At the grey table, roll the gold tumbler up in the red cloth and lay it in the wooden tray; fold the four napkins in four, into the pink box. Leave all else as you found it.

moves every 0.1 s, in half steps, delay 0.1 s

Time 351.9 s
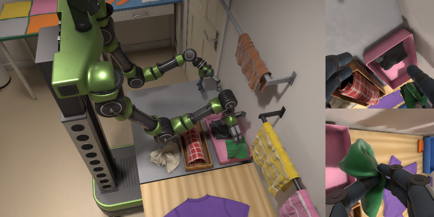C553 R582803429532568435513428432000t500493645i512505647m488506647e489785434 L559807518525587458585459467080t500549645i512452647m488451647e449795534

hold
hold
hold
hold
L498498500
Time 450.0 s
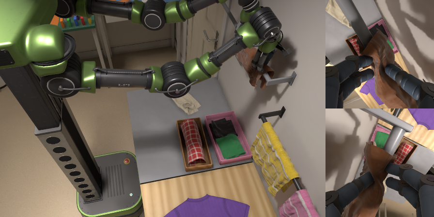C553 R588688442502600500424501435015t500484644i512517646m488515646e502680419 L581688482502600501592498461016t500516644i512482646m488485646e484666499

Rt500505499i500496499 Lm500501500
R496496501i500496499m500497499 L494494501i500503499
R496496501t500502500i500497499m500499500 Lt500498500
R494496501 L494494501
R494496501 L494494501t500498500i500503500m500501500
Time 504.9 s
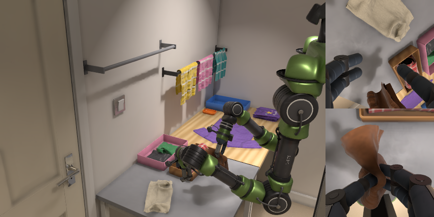C522 R569688577491598518549488587000t500491645i512505646m488505647e651683584 L521688536496589546462456582050t500534645i512467647m488467647e607684489

R470458528517498504500 L481496521503498495500
R466464530517498504500 L481496521502498497500
R464474533518498503500 L481496521503498495500
R462482537516498502500 L481496521
R460490540514500500500 L481494523502500497500
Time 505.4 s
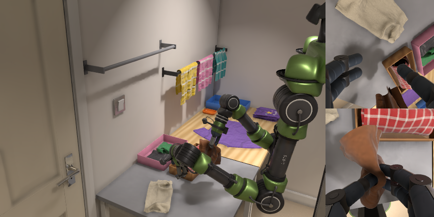C522 R561680584488595530548479585000t500491645i512505646m488505647e641681584 L516687541498588548460455580050t500534645i512467647m488467647e601683490

R458496542513500499500 L481496523502500497500
R458498542512500496500 L481496523502500497500
R458498542511498498500 L484498523502498497500
R460498543511498498500 L484496523502498497500
R462500544510498497500 L484498523
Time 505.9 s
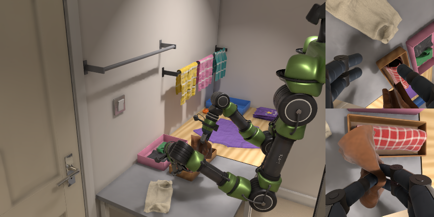C522 R551678593489591539547470583000t500491645i512505646m488505647e632678585 L511687546500587549458455579050t500534645i512467647m488467647e595683491

R462500544510500497500 L484498526502500497500
R463500545508500499500 L484498526
R463498545508500499500 L486498527501500496500
R463498542507500497500 L487498525
R467498540 L488496524500500497500
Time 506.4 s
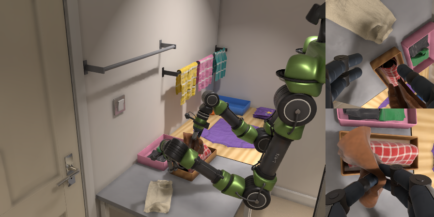C522 R542679603491589546546463581000t500491645i512505646m488505647e624675587 L507687552503586550457456578050t500534645i512467647m488467647e590682493

R471500534504500498500 L491496520
R479500527 L494498515
R486498520503500500500 L495498511
R494498513 L498498506500500500500
R499498504502498501500
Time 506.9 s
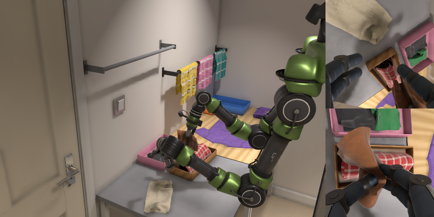C522 R536679610493587548545460580000t500491645i512505646m488505647e619672590 L504686556504586550456456578050t500534645i512467647m488467647e587681495

hold
hold
hold
hold
hold
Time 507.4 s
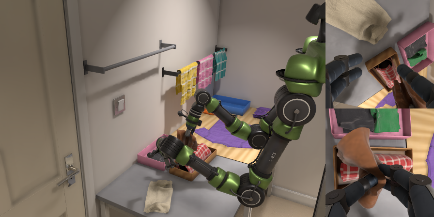C522 R535679611492587549545459580000t500491645i512505646m488505647e619672590 L504686556504586550456456578050t500534645i512467647m488467647e587681495

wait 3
B503501500
B513505500
B526510500
L494504501 B537514500
B544516499
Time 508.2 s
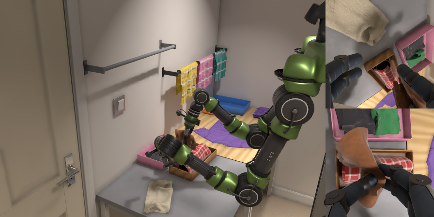C522 R532678611491587549545460580000t500491645i512505646m488505647e613672591 L500685557503586550456456578050t500534645i512467647m488467647e581680496

B546517499
B542516500
B534513500
B522508500
hold
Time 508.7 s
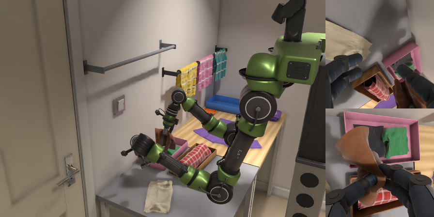C522 R505679616493587549545459580000t500491645i512505646m488505647e590672594 L474687561505586550456457579050t500534645i512467647m488467647e558681499

hold
hold
hold
hold
hold
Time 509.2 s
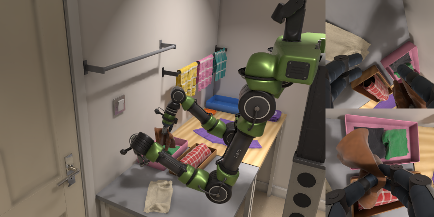C522 R506678615492587549545460580000t500491645i512505646m488505647e588672595 L475686561504586550456456579050t500534645i512467647m488467647e556681500

hold
hold
hold
hold
hold
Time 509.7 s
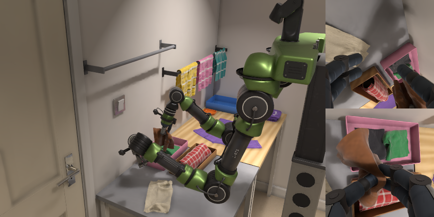C522 R505679616492587549545459580000t500491645i512505646m488505647e588672595 L473686561504586550456456579050t500534645i512467647m488467647e556681500

hold
hold
hold
hold
hold
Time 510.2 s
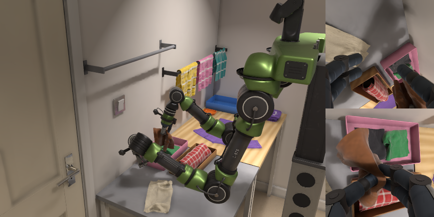C522 R504679616492587549545459580000t500491645i512505646m488505647e588672595 L473686561504586550456456579050t500534645i512467647m488467647e556681500

R503500507 L505498503
R501500516501502498500 L504500508
R499502529503502495500 L505500513
R500504539506504495500 L506502519
R501504550506504495500 L508502527498502499500
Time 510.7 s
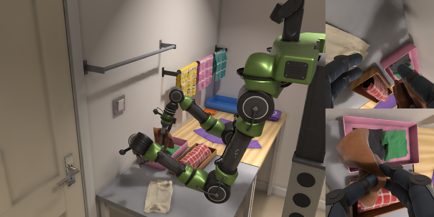C522 R504679618494587549545458579000t500491645i512505646m488505647e587671595 L474687562504586550456456579050t500534645i512467647m488467647e556681500

R502506560507504493500 L510504531
R502506563509504491500 L510504534
R503508566509506491500 L510504534
R506508565509506491500 L509502533
R508508565509506491500 L509502533500502500500
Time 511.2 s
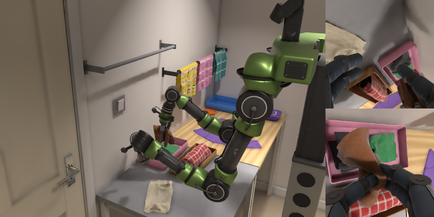C522 R504681631500584554545451575000t500491645i512505646m488505647e585669599 L475688569505587549456457579050t500534645i512467647m488467647e556680502

R512508562509506491500 L507504532498502499500
R515508562509506491500 L509506533
R518508562509506491500 L509504533500500497500
R519508563509504491500 L510504531
R522508562509504491500 L509504533
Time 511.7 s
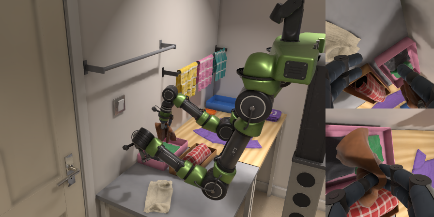C522 R506683645509580559545444570000t500491645i512505646m488505647e584668604 L476689576507587549457458580050t500534645i512467647m488467647e555680504

R523508561510506490500 L509506533
R525510559510506490500 L509506533501500498500
R525510559509506491500 L508506530
R527510558509506491500 L507506532501498496500
R527508558509506491500 L507506532
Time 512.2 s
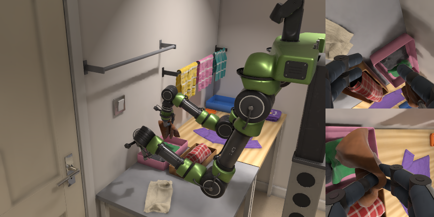C522 R511685659517575564543436564000t500491645i512505646m488505647e584667608 L478691584508587549456459580050t500534645i512467647m488467647e554679506

R530508558509506491500 L507504532502496497500
R530508555509504491500 L509506533503494495500
R529508550509504491500 L508506527503494495500
R526508540506504492500 L505504523502494497500
R523504531505504493500 L506502516502496497500
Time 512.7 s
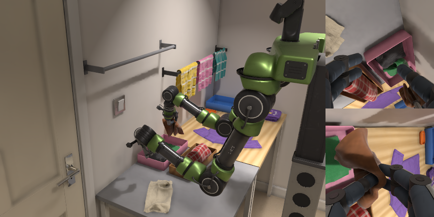C522 R517687672525570567541429558000t500491645i512505646m488505647e585667611 L479692591509586550452459578050t500534645i512467647m488467647e554679508

R517502522 L504502512501496498500
R511500512
L503500502
hold
hold
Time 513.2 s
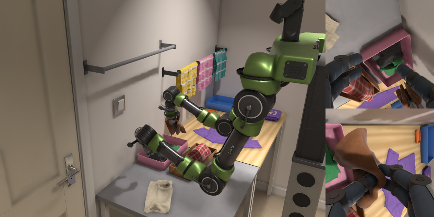C522 R520688677528568568540427556000t500491645i512505646m488505647e585667613 L479693594509585551450460576050t500534645i512467647m488467647e554679509

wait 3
R499498494499500502500
R497498490497498505500
R495498487491496509500
R493498483486496512500
R489496478481494516500
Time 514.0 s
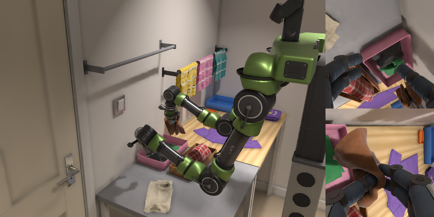C522 R519688675525570567541430559000t500491645i512505646m488505647e586667613 L479693594509585551450460576050t500534645i512467647m488467647e554679509

R487496474477494518500
R485496470475492519500
R485496470473494520500
R485496470472494519500
R485496472472494519500
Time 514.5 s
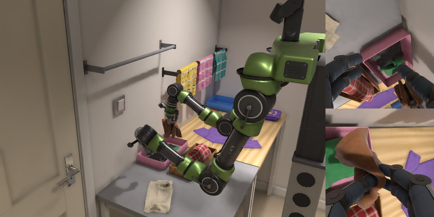C522 R516688669511584553547448572000t500491645i512505646m488505647e587667614 L479693594509585551450460576050t500534645i512467647m488467647e554679509

R485496472473494518500
R484498474473496518500
R484498474473496518500
R484498474473496518500
R486498475472496519500
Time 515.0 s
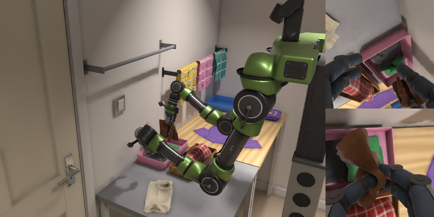C522 R511688663497594535549471582000t500491645i512505646m488505646e588667617 L479693594509585551450460576050t500534645i512467647m488467647e554679509

R486498475472496519500
R486500475473496518500
R486502475471498516500
R485504477470498515500
R486504478470498515500
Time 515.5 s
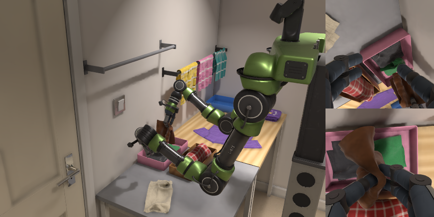C522 R507688657484598514549496587000t500491644i512505646m488505646e590668619 L480693594509585551450460576050t500534645i512467647m488467647e554679509

R487506481471498514500
R486508478471498514500
R487508481469498513500
R487510481469500513500
R487510481468500511500
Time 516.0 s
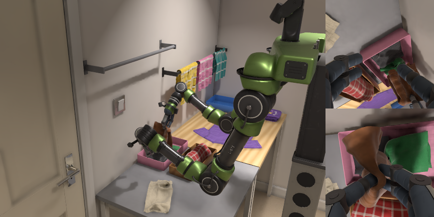C522 R504690652474596491547521586000t500491644i512505646m488505646e592667622 L480693594509585551450460576050t500534645i512467647m488467647e554679509

R488512482470500511500
R490510483471500509500
R490508486477500508500
R492506490481500506500
R496504492487500505500
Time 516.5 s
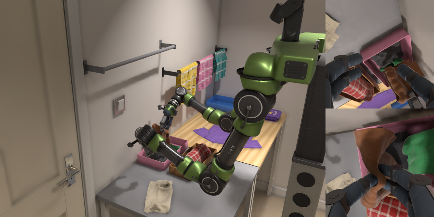C522 R501693648468590470545542579000t500491644i512505646m488505646e592667624 L480693594509585551450460576050t500534645i512467647m488467647e554679509

hold
hold
hold
hold
hold
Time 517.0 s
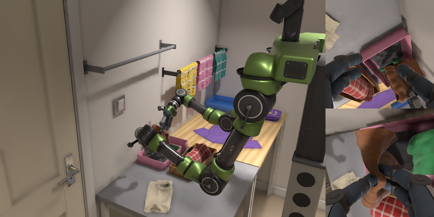C522 R500693647466588466544546577000t500491644i512505646m488505646e592667625 L480693594509585551450460576050t500534645i512467647m488467647e554679509

hold
R502498497
hold
hold
R501498498
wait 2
R501502498
R502506497
R504512498
R504518498502502501500
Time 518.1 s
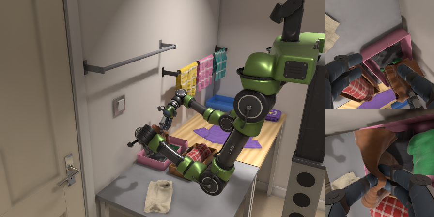C522 R500694647466588466544546577000t500491644i512505646m488505646e592667624 L480693594509585551450460576050t500534645i512467647m488467647e554679509

R506524499502502504500
R508528499502502504500
R509530501502502504500
R508530503505502503500
R508530506505502503500
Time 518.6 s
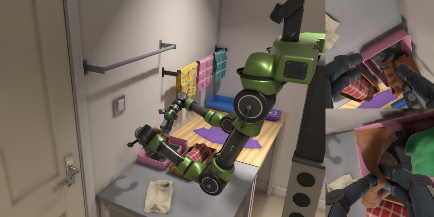C522 R501699647464588468544546577000t500491644i512505646m488505646e595668623 L480693594509585551450460576050t500534645i512467647m488467647e554679509

R510528507505502503500
R512522514506502502500
R515518518509502501500
R515514523509502501500
R517514524510502500500
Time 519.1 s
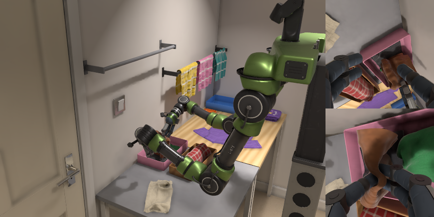C522 R503705650462588472545544578000t500491644i512505646m488505646e597670622 L480693594509585551450460576050t500534645i512467647m488467647e554679509

R517512524508502499500
R517512524508502499500
R517512524510502500500
R517512524510502500500
R515514523510502500500
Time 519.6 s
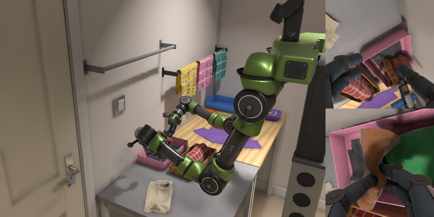C522 R506708656462590479546538580000t500491644i512505646m488505646e599671623 L480693594509585551450460576050t500534645i512467647m488467647e554679509

R515514523508502499500
R515516520508502499500
R515516520510502500500
R514516522510500500500
R515516523510500500500
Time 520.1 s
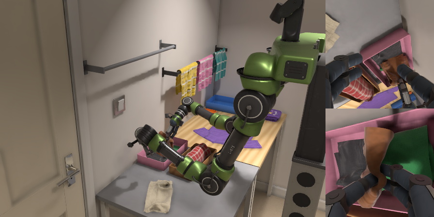C522 R509712661462591486547532582000t500491644i512505646m488505646e601671623 L480693594509585551450460576050t500534645i512467647m488467647e554679509

R515516523508502499500
R514518522508502499500
R515518520508502499500
R515518520510500500500
R513518519508500499500
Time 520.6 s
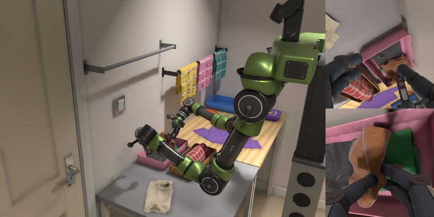C522 R512716667463592492548527584000t500491644i512505646m488505646e602671623 L480693594509585551450460576050t500534645i512467647m488467647e554679509

R513520519508500499500
R513518516507500497500
R511516512507500497500
R508512510506500499500
R505508506
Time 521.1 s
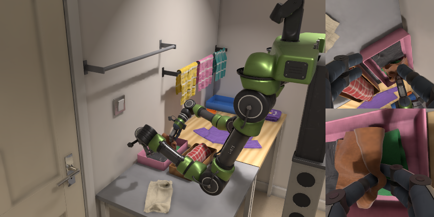C522 R515721671464593497548521585000t500491644i512505646m488505646e603672624 L480693594509585551450460576050t500534645i512467647m488467647e554679509

R505504503503500500500
hold
hold
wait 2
R500502500502500497500
R502506501503500495500
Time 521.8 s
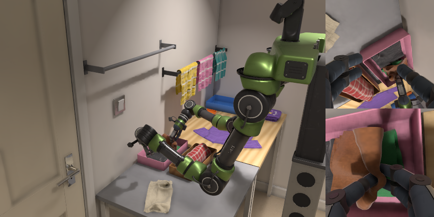C522 R516722672464593499548519585000t500491644i512505646m488505646e603672624 L480693594509585551450460576050t500534645i512467647m488467647e554679509

R503508502505500493500
R503508502506500492500
R503506502505500493500
R502504501503500495500
R502502501502500497500
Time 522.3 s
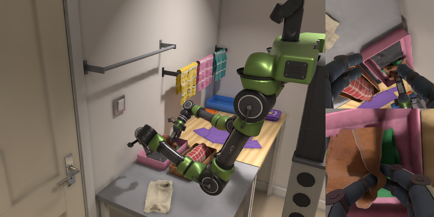C522 R516724673469595502549514586000t500491644i512505646m488505646e602671624 L480693594509585551450460576050t500534645i512467647m488467647e554679509

hold
R501498498
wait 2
Rt500515493i500489495m500488494
R501496498503500500500t500503497i500500498m500499497
R501494498t500490500i500513500m500512499
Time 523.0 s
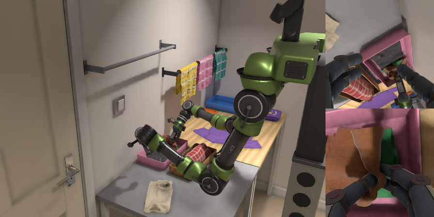C522 R516725673470595503549512586000t500491644i512505646m488505646e601671624 L480693594509585551450460576050t500534645i512467647m488467647e554679509

R501494496504500498500t500486501i500517501m500517500
R501494496504500498500t500484502i500517501m500519501
R501494496504500498500t500491501i500509501m500510501
R501492496504500498500t500497500
R501492496504500498500
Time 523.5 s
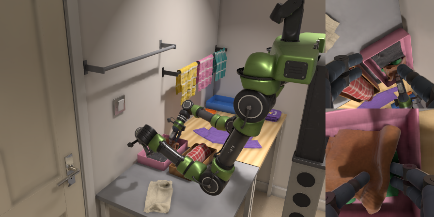C522 R516724673472596506549509586029t500476645i512522646m488522646e601671623 L480693594509585551450460576050t500534645i512467647m488467647e554679509

R501492496506500499500
R502494497506500499500
R501494498504500498500
R501496498
hold
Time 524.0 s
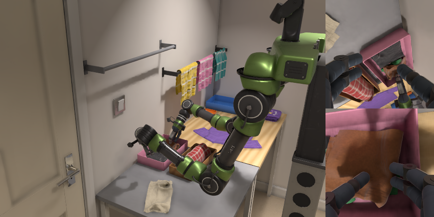C522 R516723673473596509550506587029t500477645i512522647m488523646e602672622 L480693594509585551450460576050t500534645i512467647m488467647e554679509

hold
hold
R501490498503500500500
R502482497
R502472497504500498500
R501464496504500498500
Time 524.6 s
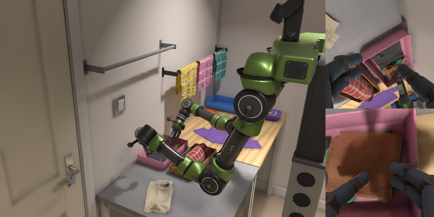C522 R516721673474596510550504587029t500477645i512522647m488523646e601672622 L480693594509585551450460576050t500534645i512467647m488467647e554679509

R501454496505500496500
R501446496508500496500
R500442493509500494500
R496440488509500494500
R492442480507500493500
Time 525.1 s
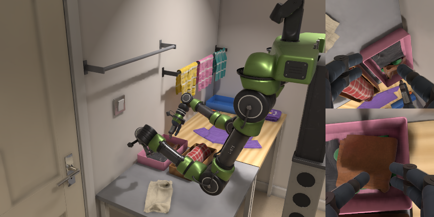C522 R516710672477596515550498587029t500477645i512522647m488523646e601672621 L480693594509585551450460576050t500534645i512467647m488467647e554679509

R490446473507500493500
R487452466507500493500
R484454464507500493500
R482458460506500495500
R480460459505500493500
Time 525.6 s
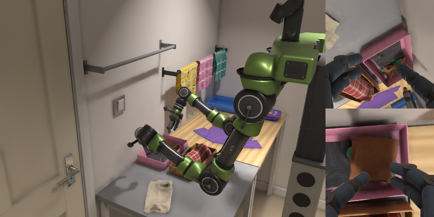C522 R513699666482596521549491586029t500477645i512522647m488523646e597671619 L480693594509585551450460576050t500534645i512467647m488467647e554679509

R482468460503500495500
R484472464503500495500
R488480472
R492486480502502497500
R496492488
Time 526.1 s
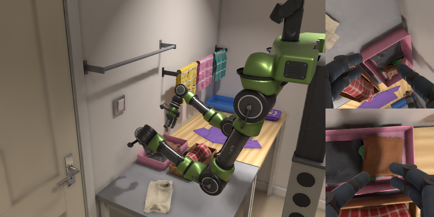C522 R509693658485596524549486586029t500477645i512522647m488522646e593670617 L479693594509585551450460576050t500534645i512467647m488467647e554679509

hold
hold
hold
R500498490499502502500t500491500i500509500m500508500 L499498492
R497498480498504503500 L495498482
R493498468494506505500 L492496470499500502500
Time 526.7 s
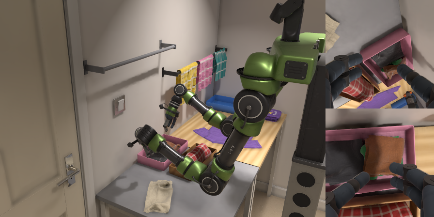C522 R509693657486596524550486586031t500475645i512524647m488524646e593670616 L479693593509585551450460576050t500534645i512467647m488467647e554679509

R489498456491510506500i500503500 L489496460498500503500
R486498444490514508500 L485494448497502505500
R483500434487516508500m500501500 L484494440495502507500
R484500430487518508500 L484494432495502507500
R484502425487520508500 L485496431495502507500
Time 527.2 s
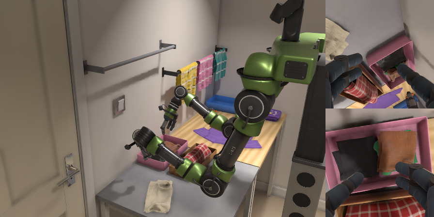C522 R506693647483597519557494582046t500468645i512531647m488530646e594672612 L476692584507587550451460577050t500534645i512467647m488467647e554679506

R486500426487520508500 L488496430495502507500
R486502426488520506500 L490498431495502507500
R486500426488520506500 L491496430495502507500
R487502425489522505500 L491496430495502507500
R489502426490524503500 L494498429494502505500
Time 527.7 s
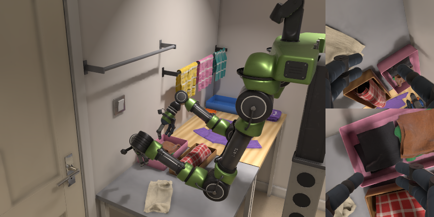C522 R502693631481597513569504572046t500468645i512531647m488531646e598675605 L473692569503588547454460579050t500534645i512467647m488467647e556680502

R489504426492524501500 L495498431495502504500
R490506424493524500500 L497500432495502504500
R491510425494524498500 L498500430495502504500
R493516427494524498500 L500500431494502505500
R494522429494524498500 L501500430495502504500
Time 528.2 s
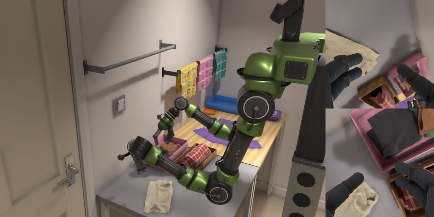C522 R500695614483598510581508558046t500468645i512531647m488531646e600677599 L472692553501590543457461581050t500534645i512467647m488467647e557681498

R494526429494524498500 L502504431495502504500
R494528432492524497500 L507508431495504504500
R496532433493526495500 L508514433495504504500
R497536434493526495500 L510516434495502504500
R499538436493526495500 L512518435495502504500
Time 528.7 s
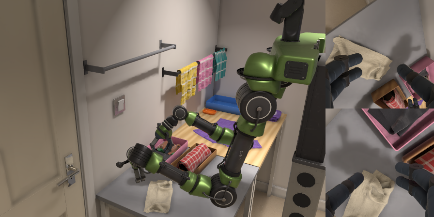C522 R498701599487599508591509541046t500468645i512531647m488531646e601678593 L472693538499592540460463584050t500534645i512467647m488467647e560682495

R501538437491524496500 L515520437
R502536445493522495500 L515520444496502502500
R502530452493518495500 L513518453496502502500
R503524465495514497500 L511512464
R503516475497510498500 L511510474
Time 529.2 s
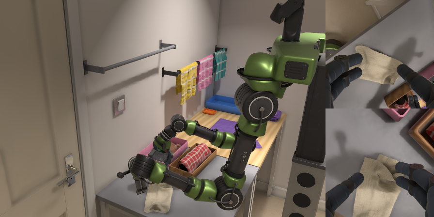C522 R498709585492600505597506523046t500468645i512531647m488531646e602678589 L475698524497593538462464585050t500534645i512467647m488467647e564682493

R502510487 L508504486
R502502494500504500500
L503498500
hold
hold
